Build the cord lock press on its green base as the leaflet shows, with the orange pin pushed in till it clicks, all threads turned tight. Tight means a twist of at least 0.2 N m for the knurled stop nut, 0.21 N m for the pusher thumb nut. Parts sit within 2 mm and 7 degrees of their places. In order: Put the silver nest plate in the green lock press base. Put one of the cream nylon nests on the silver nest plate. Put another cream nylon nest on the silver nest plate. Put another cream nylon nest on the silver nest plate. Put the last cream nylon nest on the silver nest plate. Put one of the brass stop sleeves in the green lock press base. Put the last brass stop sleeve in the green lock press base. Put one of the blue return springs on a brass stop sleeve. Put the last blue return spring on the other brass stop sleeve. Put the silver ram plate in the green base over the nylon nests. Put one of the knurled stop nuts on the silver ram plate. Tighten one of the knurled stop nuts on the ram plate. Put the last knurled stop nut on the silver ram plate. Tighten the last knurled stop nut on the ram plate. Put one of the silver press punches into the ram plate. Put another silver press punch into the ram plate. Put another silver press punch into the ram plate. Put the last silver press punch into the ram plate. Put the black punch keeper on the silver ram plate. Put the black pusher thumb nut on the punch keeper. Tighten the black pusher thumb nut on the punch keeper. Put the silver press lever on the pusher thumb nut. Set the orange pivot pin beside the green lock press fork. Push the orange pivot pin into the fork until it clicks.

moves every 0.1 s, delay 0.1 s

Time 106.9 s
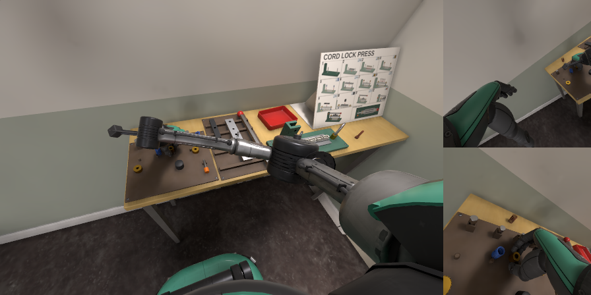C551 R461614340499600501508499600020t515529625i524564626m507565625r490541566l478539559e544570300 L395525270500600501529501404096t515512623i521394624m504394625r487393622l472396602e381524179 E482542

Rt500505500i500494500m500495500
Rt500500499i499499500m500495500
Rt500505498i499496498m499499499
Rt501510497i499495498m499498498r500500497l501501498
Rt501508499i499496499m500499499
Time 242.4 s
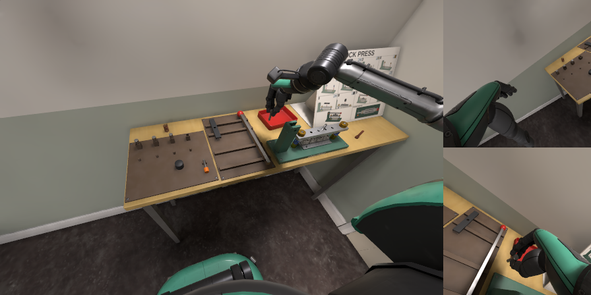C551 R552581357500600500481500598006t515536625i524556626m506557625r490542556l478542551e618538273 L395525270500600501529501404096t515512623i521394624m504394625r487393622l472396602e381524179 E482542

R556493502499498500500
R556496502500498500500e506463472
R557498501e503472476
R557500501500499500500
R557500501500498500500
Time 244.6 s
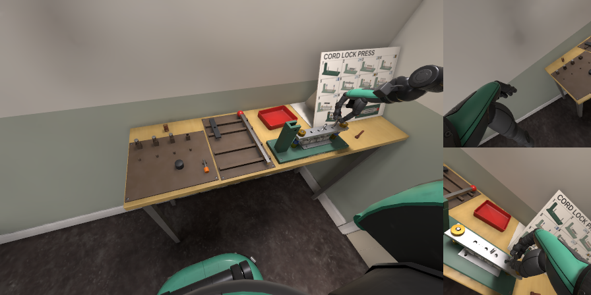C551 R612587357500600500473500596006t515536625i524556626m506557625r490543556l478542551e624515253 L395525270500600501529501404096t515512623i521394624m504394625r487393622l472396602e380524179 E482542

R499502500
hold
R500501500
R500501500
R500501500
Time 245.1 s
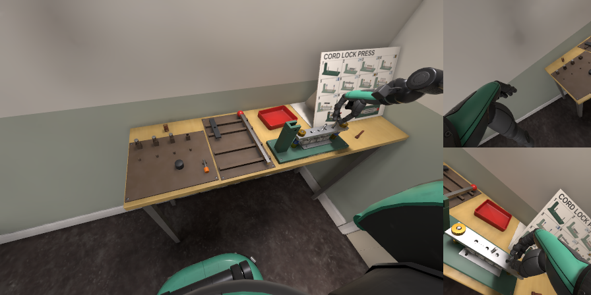C551 R612588357500600500473500596006t515536625i524556626m506557625r490543556l478542551e624516254 L395525270500600501529501404096t515512623i521394624m504394625r487393622l472396602e381524179 E482542

R500501500
R500502500
R500504500
R500504500
R500504499
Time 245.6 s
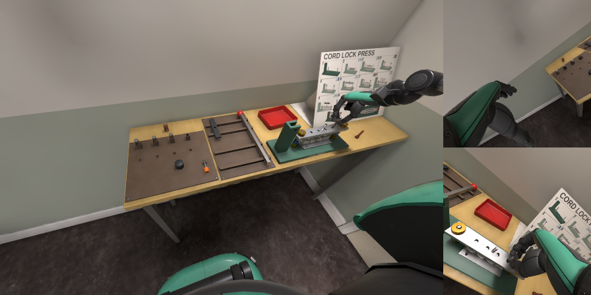C551 R612590357500600500473500596006t516536625i524556626m506557625r490543556l478542551e624516254 L395525270500600501529501404096t515512623i521394624m504394625r487393622l472396602e381524179 E482542

R500505499
R500505500
R500505500
R500505500
R500505500
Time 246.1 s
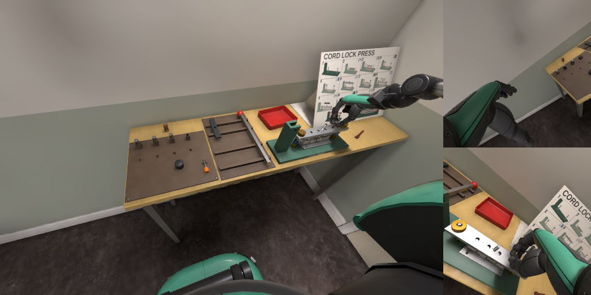C551 R612592356500600500473500596006t516536625i524556626m506557625r490543556l478542551e624517254 L395525270500600501529501404096t515512623i521394624m504394625r487393622l472396602e380524179 E482542

R500504500
R500504500
R500505500
R500504500
R500503500
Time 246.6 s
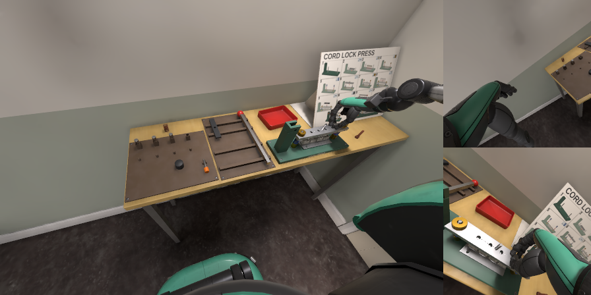C551 R612595356500600499473500596006t516536625i524556626m506557625r490543556l478542551e624517255 L395525270500600501529501404096t515512623i521394624m504394625r487393622l472396602e381524179 E482542

hold
hold
hold
Rt500505499i499497499m500498500
Rt500499500i500499500m500499500
Ri500501500m500501500
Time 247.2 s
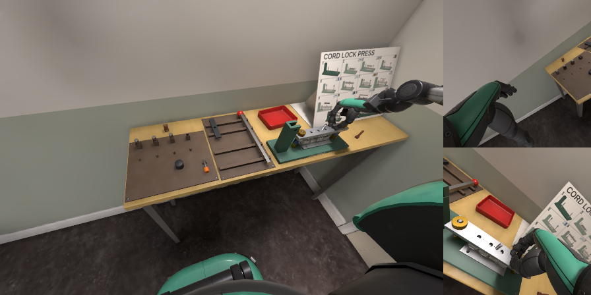C551 R612595356500600500473500596006t515535625i524556626m506557625r490543556l478542551e624517255 L395525270500600501529501404096t515512623i521394624m504394625r487393622l472396602e380524179 E482542

Rt500499500i500502500m500502500
Rt500499500i500503500m500503500
Rt500498500i500503500m500503500
Rt500492499i500510499m500508499r500498504l500499503
Rm500507500r500499503
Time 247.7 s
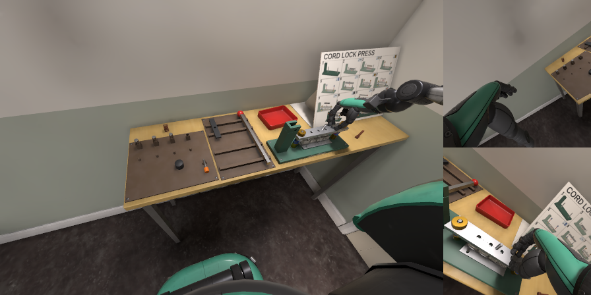C551 R612595357500600500473500596013t515532625i524560626m506561625r490543556l478542551e624517255 L395525270500600501529501404096t515512623i521394624m504394625r487393622l472396602e380524179 E482542

Rt500495500i500506500r500498507l501498506
Rr500500504
R500494500r500500504l500500503
R500483500r500500502l500500502
R490476499500501500500r500500502
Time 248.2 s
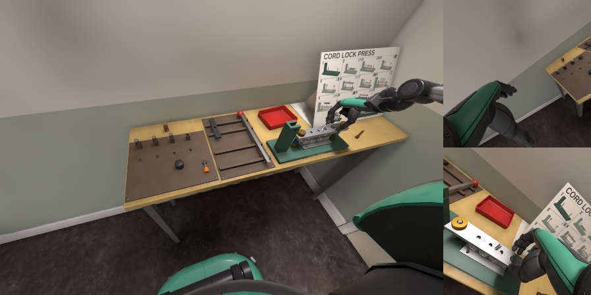C551 R612594357500600500473500596027t515526625i524568626m506567625r490541563l478540557e624517255 L395525270500600501529501404096t515512623i521394624m504394625r487393622l472396602e380524179 E482542

R471476498
R456481498500501500500r500499501l501500501
R448484498500502500500r500499501
R445487497
R444487497500502500500
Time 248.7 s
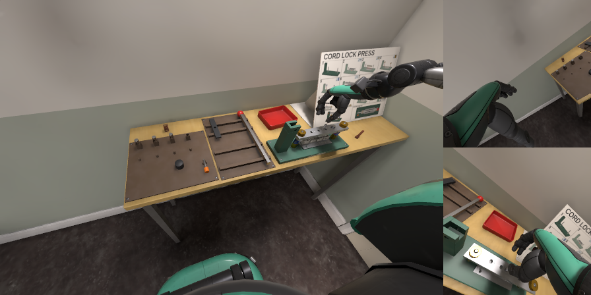C551 R594583356500600500475500597027t515526625i524568626m506567625r490540566l479539559e624513254 L395525270500600501529501404096t515512623i521394624m504394625r487393622l472396602e381524179 E482542

R444488497
R444489497500502501500
R444493497
R444498497500502500500
R444503497500502500500
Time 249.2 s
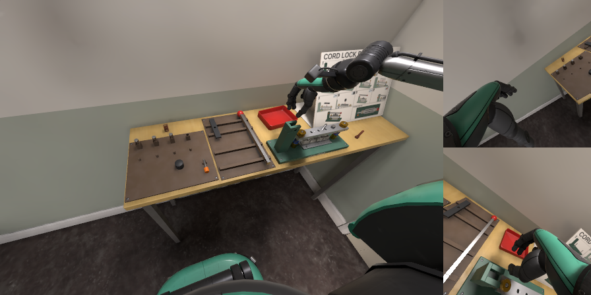C551 R564578355500600500478500598027t515526625i524568626m506567625r490540566l479539559e623521262 L395525270500600501529501404096t515512623i521394624m504394625r487393622l472396602e381524179 E482542

R444506498500502500500
R444509498500502500500e472553537
R443510497500502500500e467545535
R443510497
R444511496500501500500
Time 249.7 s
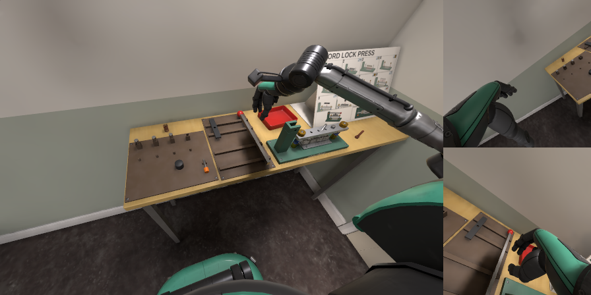C551 R535582354500600500482500598027t515526625i524568626m506567625r490540566l479539559e612548281 L395525270500600501529501404096t515512623i521394624m504394625r487393622l472396602e380524179 E482542

R444511497500502500500
R444510497500502500500
R444510497500502500500
R444511496
R444510496501502500500e453510517
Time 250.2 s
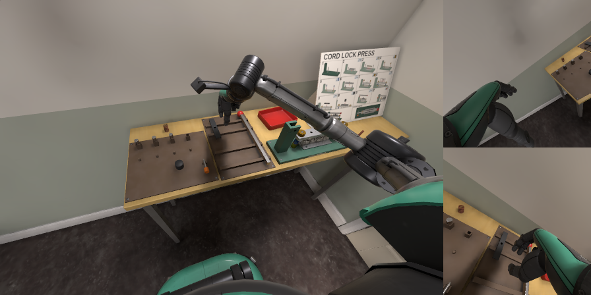C551 R506588353500600499485501599027t515526625i524568626m506567625r490540566l479539559e588563296 L395525270500600501529501404096t515512623i521394624m504394625r487393622l472396602e381524179 E482542

R445510497
R445510497501502501500
R444510497500502501500
R445510497
R447511497501501500500
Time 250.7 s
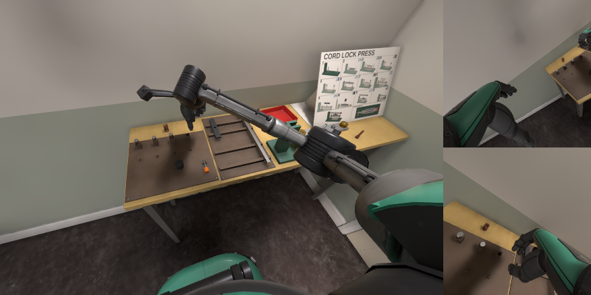C551 R477593352499600500489500599027t515526625i524568626m506567625r490540566l479539559e562567303 L395525270500600501529501404096t515512623i521394624m504394625r487393622l472396602e380524179 E482542

R456514497501501500500e461498499
R470516498501501501500
R485516500
R495513500500501501500
R500509500
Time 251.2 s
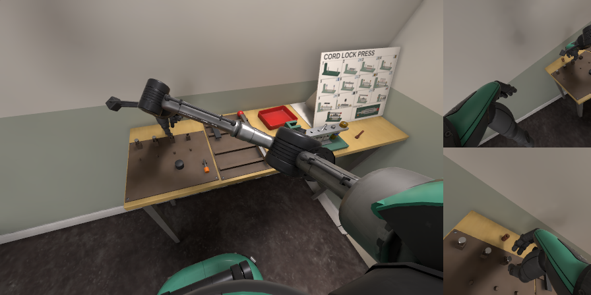C551 R460600351500600501490499600027t515526625i524568626m506567625r490540566l479539559e544567303 L395525270500600501529501404096t515512623i521394624m504394625r487393622l472396602e381524179 E482542

hold
hold
R500500500
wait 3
R500503501
R500507503
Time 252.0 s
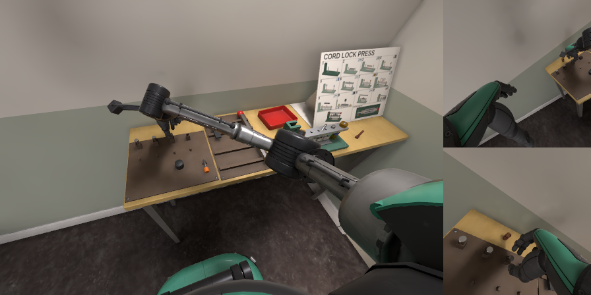C551 R460602351499600500491500600027t515526625i524568626m506567625r490540566l479539559e544568302 L395525270500600501529501404096t515512623i521394624m504394625r487393622l472396602e381524179 E482542

R500510502
R500510501
R500507500
R500504500
hold
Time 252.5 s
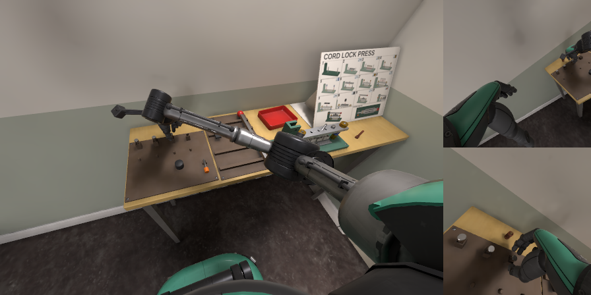C551 R460606352499600500491500600027t515526625i524568626m506567625r490540566l479539559e544569301 L395525270500600501529501404096t515512623i521394624m504394625r487393622l472396602e381524179 E482542

hold
hold
Rt500506500i500493500m500495500
hold
Rt500506500i500493499m500495500
Rt500505500i500493499m500495500
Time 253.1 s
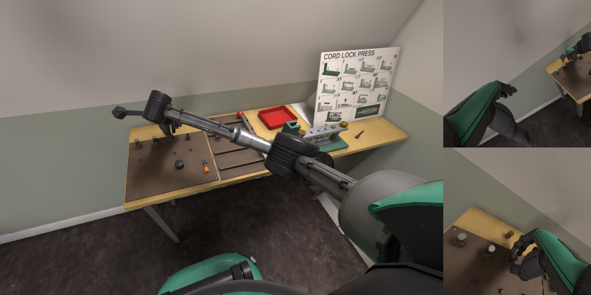C551 R460607352499600500491500600018t515530625i524563626m506564625r490540566l479539559e544569301 L395525270500600501529501404096t515512623i521394624m504394625r487393622l472396602e381524179 E482542

Rt500505500i500494500m500495500
Rt500505500i499495500m500495500
Rt500501500i499500500m500495500
Rt500504498i499498499m500499499
Rt501509497i499496498m500498498r500500499l500500499
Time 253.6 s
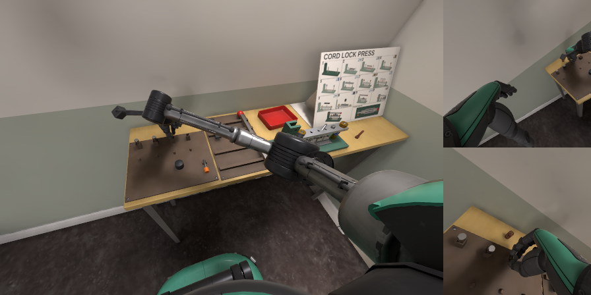C551 R460607352499600500491500600008t515534625i524556626m506557626r490540566l479539559e544569301 L395525270500600501529501404096t515512623i521394624m504394625r487393622l472396602e381524179 E482542

Rr500500497l500500497
R500492500t501507498
R500478500r500500497l501500497
R509468500r500500497
R524466500t500507498l501501498e520490509
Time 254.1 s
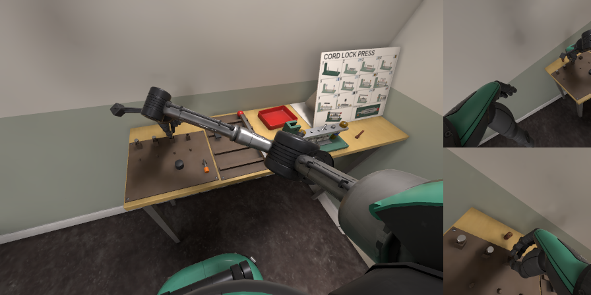C551 R460603352499600500491500600007t515535624i524556625m507558625r490540562l479539556e544568302 L395525270500600501529501404096t515512623i521394624m504394625r487393622l472396602e381524179 E482542

R539473501500501499500t500508498m499497499r500501497l500501498
R549482502t501509498i499495499m499496499
R554488502t501509497m500496498r500501498l500501498
R555490502499501500500m500495498r500501498
R555490502r500501498l500501498
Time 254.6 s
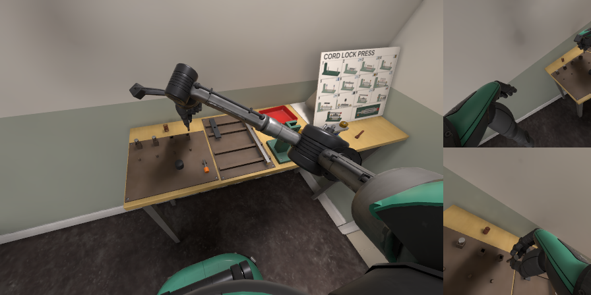C551 R479591352500600501492499600006t515536624i524556626m506558625r490541559l479541553e561566303 L395525270500600501529501404096t515512623i521394624m504394625r487393622l472396602e381524179 E482542

R555491502e549493491
R556491502500501499500e549489488
R556490502r500501499
R556490502499501500500
R555490502499501500500
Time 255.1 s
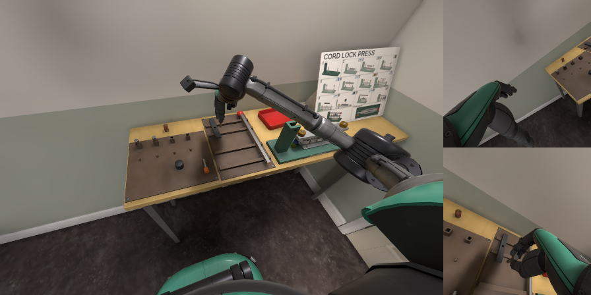C551 R508586353500600501494499600006t515536624i524556626m506558625r490542557l478542551e586563297 L395525270500600501529501404096t515512623i521394624m504394625r487393622l472396602e381524179 E482542

R555490502
R555490502
R555490502500501499500
R555490502
R555491502499501500500
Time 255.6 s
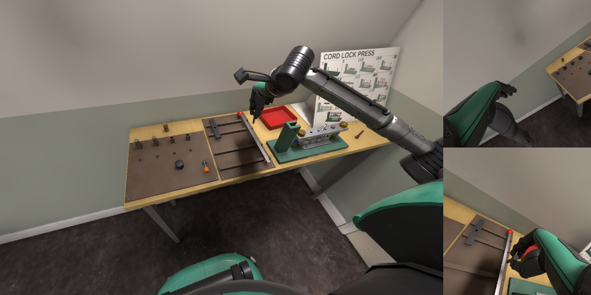C551 R537581354500600501495499600006t515536624i524556626m506558625r490543556l478542551e608552283 L395525270500600501529501404096t515512623i521394624m504394625r487393622l472396602e381524179 E482542

R555491502499501500500
R555492502500502500500
R555494502e515437465
R555496502
R556496502500501500500
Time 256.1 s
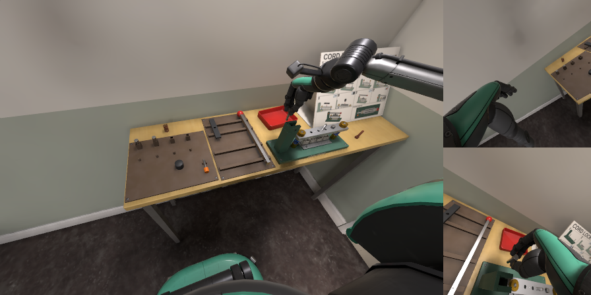C551 R565578354500600500497500600006t515536624i524556626m506558625r490543556l478542551e622524265 L395525270500600501529501404096t515512623i521394624m504394625r487393622l472396602e380524179 E482542

R557497502500501500500
R557497503
R555500502500501500500
R552503502500502500500
R539511501
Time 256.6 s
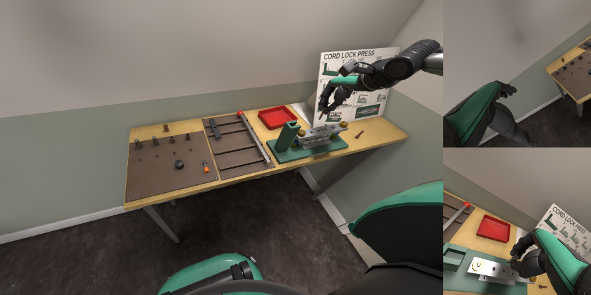C551 R594576355500600500498500600006t515536624i524556626m506558625r490543556l478542551e622508252 L395525270500600501529501404096t515512623i521394624m504394625r487393622l472396602e381524179 E482542

R520520501
R505523500
R499517500
R499508499
R499503499
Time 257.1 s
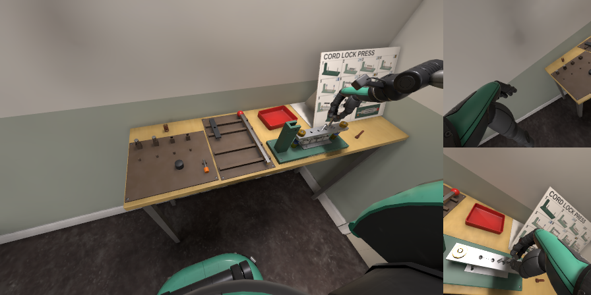C551 R605585355500600500499500600006t515536624i524556626m506558625r490543556l478542551e623509252 L395525270500600501529501404096t515512623i521394624m504394625r487393622l472396602e381524179 E482542

R500501500
hold
hold
hold
R499501499
R499503498t500508498
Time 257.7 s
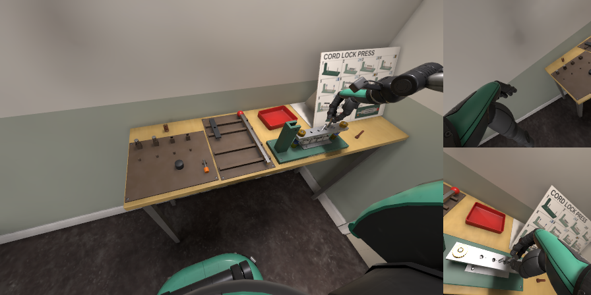C551 R605586355500600500499500600006t515536624i524556626m506558625r490543556l478542551e623509253 L395525270500600501529501404096t515512623i521394624m504394625r487393622l472396602e381524179 E482542

R499504498
R499504499
R499503499
R500503499
hold
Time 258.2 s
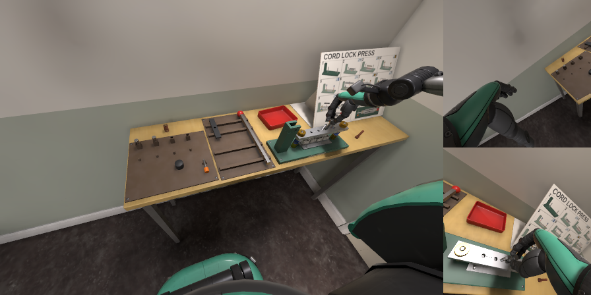C551 R604588355500600500499500600006t514536624i524555626m506558625r490543556l478542551e623509253 L395525270500600501529501404096t515512623i521394624m504394625r487393622l472396602e380524179 E482542

R500501500
R500501500
R500502500
hold
R500502500
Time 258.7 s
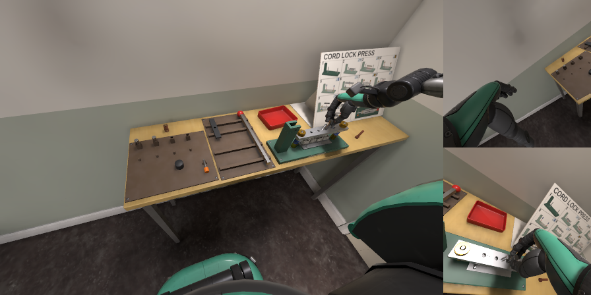C551 R604589354500600500499500600006t514536624i524555626m506558625r490543556l478542551e623509253 L395525270500600501529501404096t515512623i521394624m504394625r487393622l472396602e381524179 E482542

R500503500
R500504500
R500504500
R500504500
R500504500
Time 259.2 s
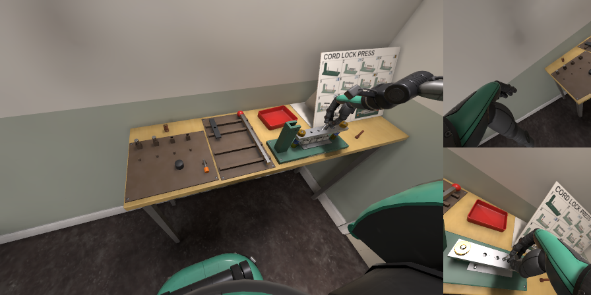C551 R604590355500600500499500600006t514536624i524555626m506558625r490543556l478542551e623510253 L395525270500600501529501404096t515512623i521394624m504394625r487393622l472396602e381524179 E482542

R501504500
R501505500
R500505500
R500504500
R500504500
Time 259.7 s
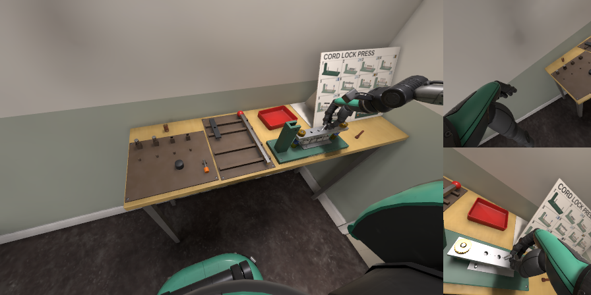C551 R604593355500600500499500600006t514536624i524555626m506558625r490543556l478542551e623511254 L395525270500600501529501404096t515512623i521394624m504394625r487393622l472396602e381524179 E482542

R500505500
R500504500
R500503500
hold
R500501500
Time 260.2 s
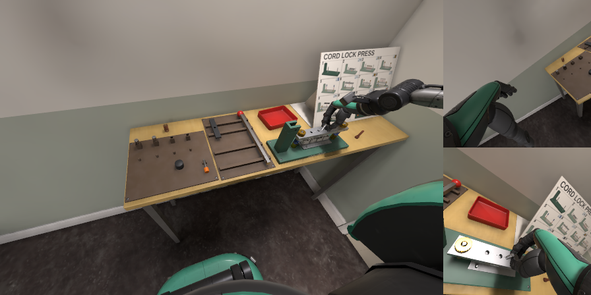C551 R604595355500600500499500600006t514536624i524555626m506558625r490543556l478542551e623512255 L395525270500600501529501404096t515512623i521394624m504394625r487393622l472396602e381524179 E482542

hold
hold
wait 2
Rt501505499i500497499m500497499
Rt500501500i500499500m500499500
Rt500499500i500501500m500501500
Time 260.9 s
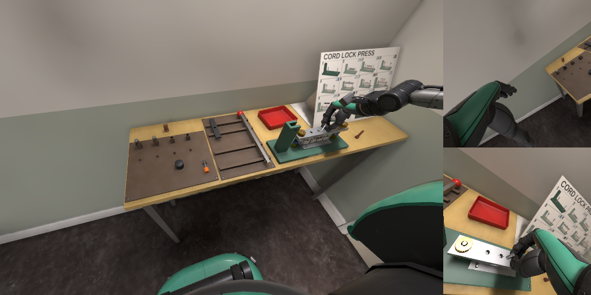C551 R604595354500600500499500600006t514535625i524555626m506558625r490543556l478542551e623512255 L395525270500600501529501404096t515512623i521394624m504394625r487393622l472396602e381524179 E482542

Rt500499500i499502500m500502500
Rt500498500i500503500m500502500
Rt500498500i500503500m500503500
Rt500493500i500509500m500507500r500499502l500499501
Rt501491499i500509500m500507500r500497503l501497503
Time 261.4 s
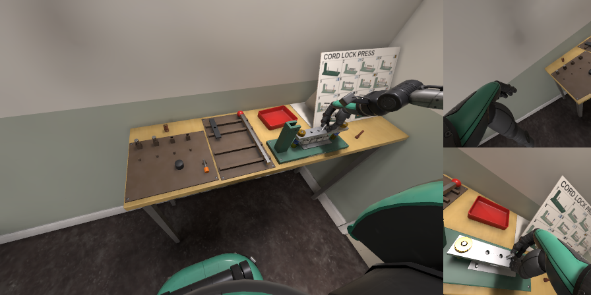C551 R604595355500600500499500600013t514532625i524559626m506561626r490543556l478542551e623512255 L395525270500600501529501404096t515512623i521394624m504394625r487393622l472396602e381524179 E482542

Rt501494500r500498506l501498505
Rt500498500r500499504l500499503
Rt500501500r500500503l500500502
Rr500500502l500500502
R500496500r500500502
R500485500r500500502l500500502
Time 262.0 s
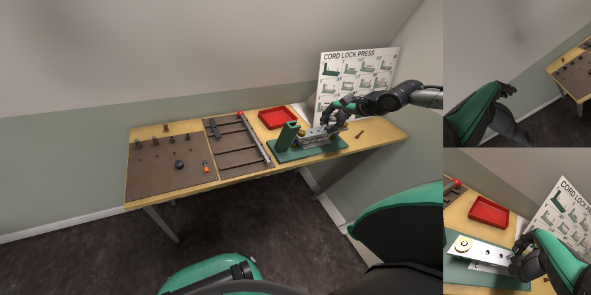C551 R604595354500600500499500600026t515526624i524567626m506567626r490540563l478539556e623512255 L395525270500600501529501404096t515512623i521394624m504394625r487393622l472396602e381524179 E482542

R495475499r500500502
R482470498r500500502l501500502
R468473498500499499500
R455479498l500500501
R448486497500499500500
